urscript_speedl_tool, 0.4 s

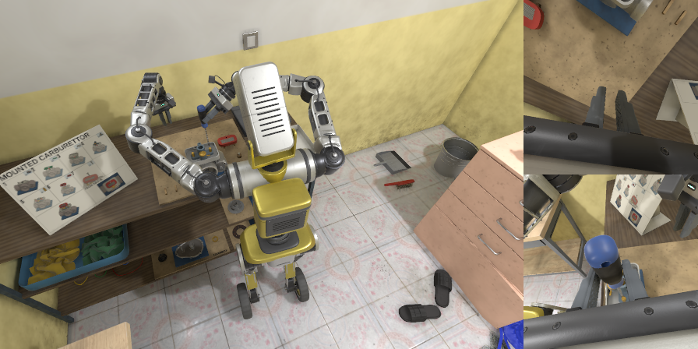R -247 713 913, -72 55 -42, -49 1 87, 32. L -447 811 1008, 0 100 0, -76 0 -65, 16. Base. Camera 1057, -1 76 65, 100 1 0

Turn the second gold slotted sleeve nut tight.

speedl(in_tool([-0.031, 0.001, 0.015, 0.00, 0.00, 0.00]), a=5) # right
rq_move(203) # right
speedl(in_tool([0.000, 0.000, 0.000, 0.00, 0.00, 0.00]), a=5) # left
rq_move(218) # left
set_base([0.000, 0.000, 0.000])
